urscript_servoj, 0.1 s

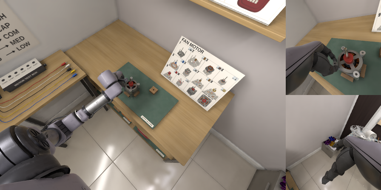R joints -3 7 135 -21 -100 67, 402 -363 247, 31 13 -94, 39 -92 0, 96, tips 15 -12 123, 26 105 124, 5 106 125, -16 106 122, -40 102 103. L joints -6 28 106 5 -72 62, 448 447 102, 9 -18 -98, -66 -75 8, 2, tips 14 -35 124, 22 -59 125, 5 -44 69, -11 -40 61, -27 -38 56. Torso joints 480. Base. Head 43 63. Camera 206 43 833, 33 31 -89, 68 -73 0
servoj([-0.0515, 0.1243, 2.3499, -0.3676, -1.7496, 1.1638]) # right
rq_move(0) # right
set_thumb([0.015, -0.012, 0.123]) # right
set_index([0.026, 0.105, 0.124]) # right
set_middle([0.005, 0.106, 0.125]) # right
set_ring([-0.016, 0.106, 0.122]) # right
set_little([-0.040, 0.102, 0.103]) # right
servoj([-0.1086, 0.4835, 1.8546, 0.0925, -1.2596, 1.0855]) # left
rq_move(251) # left
set_thumb([0.014, -0.035, 0.124]) # left
set_index([0.022, -0.059, 0.125]) # left
set_middle([0.005, -0.044, 0.069]) # left
set_ring([-0.011, -0.040, 0.061]) # left
set_little([-0.027, -0.038, 0.056]) # left
set_torso([0.480])
set_base([0.000, 0.000, 0.0000])
set_head([0.7542, 1.1012])

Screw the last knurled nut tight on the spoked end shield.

servoj([-0.0504, 0.1208, 2.3484, -0.3724, -1.7478, 1.1612]) # right
servoj([-0.1570, 0.6788, 1.8450, 0.5007, -1.0498, 0.6623]) # left
rq_move(255) # left
set_thumb([0.017, -0.050, 0.119]) # left
set_index([0.021, -0.045, 0.120]) # left
set_middle([0.005, -0.044, 0.066]) # left
set_ring([-0.011, -0.040, 0.058]) # left
set_little([-0.027, -0.038, 0.054]) # left
set_base([0.000, 0.000, 0.0002])
